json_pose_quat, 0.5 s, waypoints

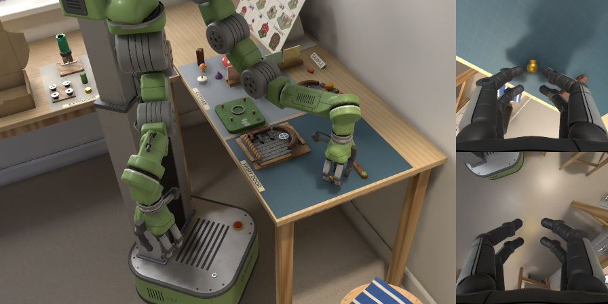R 209 -478 887, 0 0 -100, 97 -24 0, 29, tips 18 -22 146, 18 23 147, -18 23 146, -18 -23 146. L 550 -12 792, 0 0 -100, 23 97 0, 27, tips 19 22 147, 18 -22 146, -18 -22 146, -18 22 146. Base. Camera 726 -1140 1915, -32 67 -67, 93 37 -7
{"right": {"position": [0.209, -0.478, 0.887], "rotation": [0.001, 0.789, 0.615, 0.000], "gripper": 0.029, "thumb": [0.018, -0.022, 0.146], "index": [0.018, 0.023, 0.147], "middle": [-0.018, 0.023, 0.146], "ring": [-0.018, -0.023, 0.146]}, "left": {"position": [0.550, -0.012, 0.792], "rotation": [0.001, -0.116, -0.993, 0.000], "gripper": 0.027, "thumb": [0.019, 0.022, 0.147], "index": [0.018, -0.022, 0.146], "middle": [-0.018, -0.022, 0.146], "ring": [-0.018, 0.022, 0.146]}, "base": [0.000, 0.000, 0.000]}

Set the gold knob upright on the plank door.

{"right": {"position": [0.208, -0.478, 0.888], "rotation": [0.000, 0.788, 0.616, -0.002], "index": [0.018, 0.022, 0.146], "middle": [-0.018, 0.022, 0.146]}, "left": {"position": [0.550, -0.012, 0.774], "rotation": [0.002, -0.159, -0.987, -0.001], "ring": [-0.018, 0.021, 0.146]}}
